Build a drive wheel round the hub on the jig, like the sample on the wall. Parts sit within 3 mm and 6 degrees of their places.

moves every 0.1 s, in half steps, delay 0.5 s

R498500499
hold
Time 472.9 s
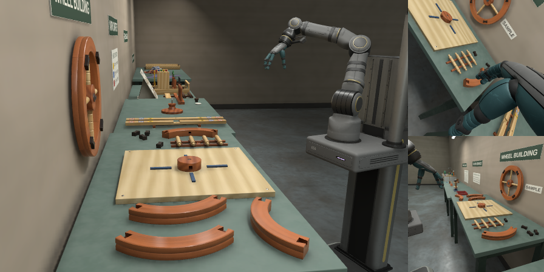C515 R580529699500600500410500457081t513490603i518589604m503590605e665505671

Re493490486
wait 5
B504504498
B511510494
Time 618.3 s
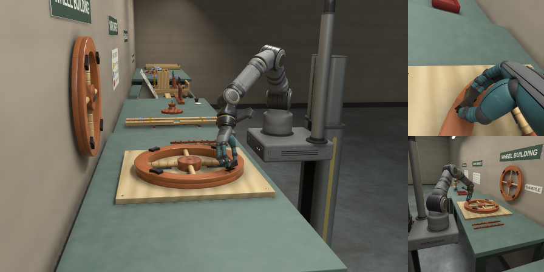C515 R518592536531594486442506419034t513515604i518561605m504562605e561515622

hold
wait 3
R496502502
R496504502502502501500
R495508503
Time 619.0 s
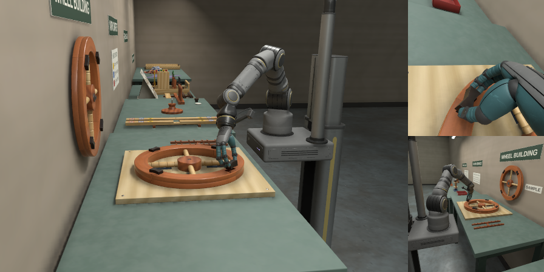C515 R518592536531594486442506418034t513515604i518561605m504562605e561515622

R496508502
hold
R497504500
R497502500495500503500
R500502503491500508500
R499500507489502509500
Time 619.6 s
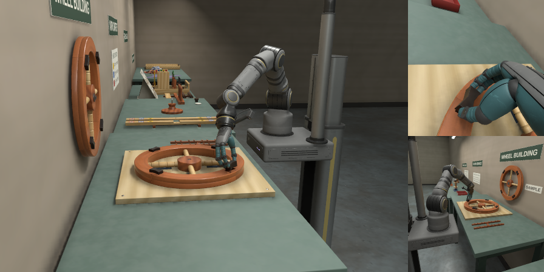C515 R518593536530594486442507419034t513515604i518561605m504562605e561515622

R498500509
R496500507499500507500
R497500503505500510500
R502502501511500515500
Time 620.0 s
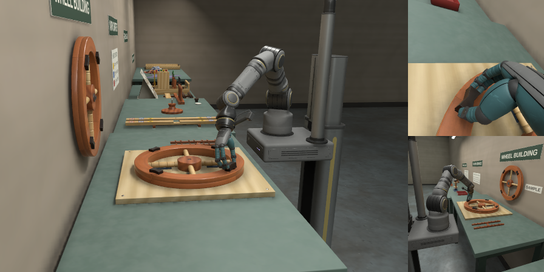C515 R517594536530594486442506419034t513515604i518561605m504562605e560515622

R504502498514500520500
R505504497514500520500
R504504498
R502504501
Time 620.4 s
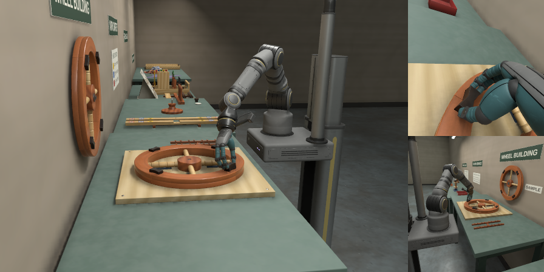C515 R517594537525595481441500419034t513515604i518561605m504562605e560514624

R499504502
hold
R499500502
hold
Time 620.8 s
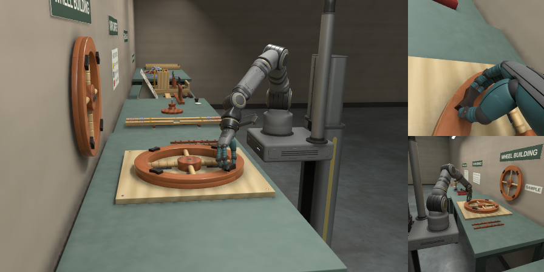C515 R517595537516598488441500419034t513515604i518561605m504562605e565514621

hold
Rt501514497i500491498m500495498
Rt500499500i500499500m500499500
Ri500501500m500501500
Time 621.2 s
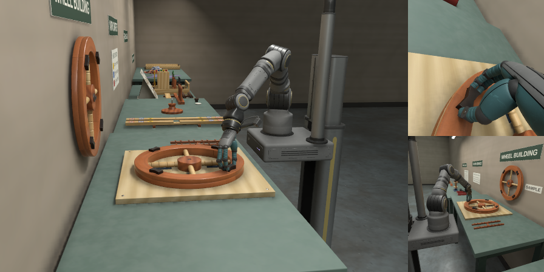C515 R518596537513599490441499419035t513514604i518562605m504562605e566514621

Rt500499500i500502500m500502500
Rt500499500i500502500m500503500
Rt500498500i500503500m500503500
Rt500493500i500507500m500509500
Rt500490500i500511500m500515500
Rt500493500m500515500
Rm499512499
hold
Rm500498500
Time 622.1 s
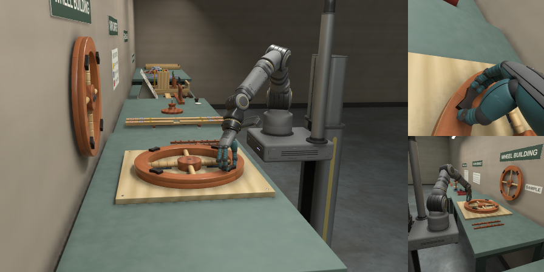C515 R518596537513599490441499419042t513511604i518565606m504565605e566514621

R500486503m500494501
R499460504m500494501
R497434521m500496500
R496414550
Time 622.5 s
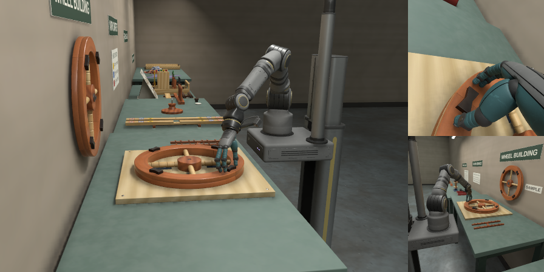C515 R518596537513599490441499419063t513503604i518575606m503582605e566514621

R494406580
R491402604
R492400615
R493400621
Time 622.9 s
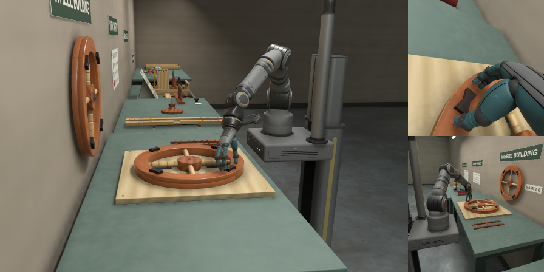C515 R517593537513599490441499419061t513503604i518575606m503577605e567514621

R492406615
R492416607
R491436583
R495462551
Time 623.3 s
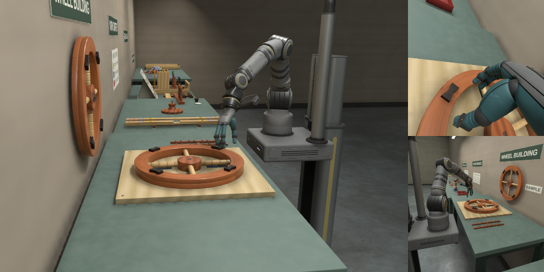C515 R517578549513599489441499419060t513503604i518575606m503576605e570505632

hold
hold
hold
hold
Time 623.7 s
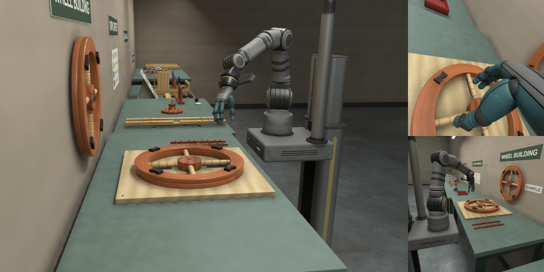C515 R515563567513599489441499419060t513503604i518575606m503576605e573497650

hold
hold
hold
hold
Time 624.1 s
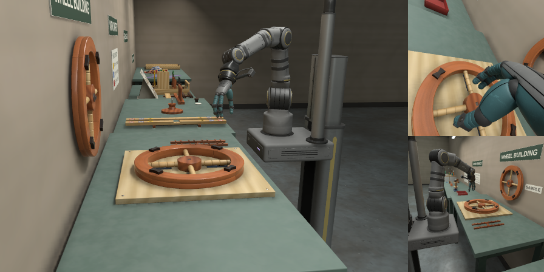C515 R515559572513599490441499419060t513503604i518575606m503576605e573496656

hold
hold
hold
hold
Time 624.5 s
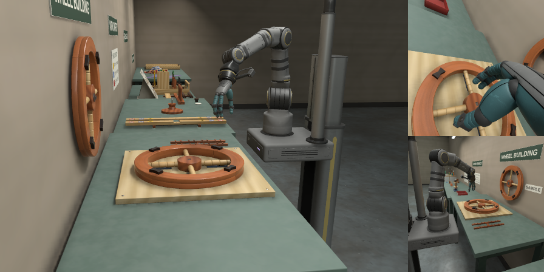C515 R515559572513599490441499419060t513503604i518575606m503576605e573496656

hold
hold
hold
hold
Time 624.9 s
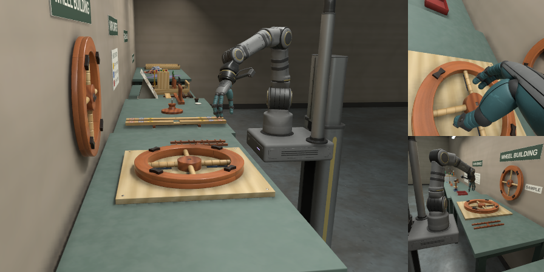C515 R515559572513599490441499419060t513503604i518575606m503576605e573496656

done
